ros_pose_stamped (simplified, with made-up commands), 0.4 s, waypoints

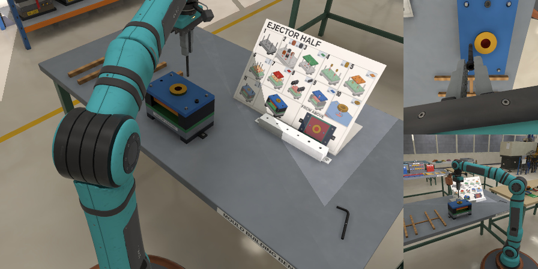R 464 408 265, 0 -1 -100, -89 -46 0, 12. Base. Camera 25 -404 793, 38 62 -69, 86 -51 1
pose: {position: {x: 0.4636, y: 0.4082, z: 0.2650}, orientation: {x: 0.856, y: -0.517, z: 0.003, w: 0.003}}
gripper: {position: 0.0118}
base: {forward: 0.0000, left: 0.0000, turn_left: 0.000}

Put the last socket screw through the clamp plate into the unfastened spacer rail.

pose: {position: {x: 0.4085, y: 0.4827, z: 0.2503}, orientation: {x: 0.883, y: -0.469, z: -0.002, w: 0.000}}
gripper: {position: 0.0000}
base: {forward: -0.0001, left: 0.0004, turn_left: 0.000}
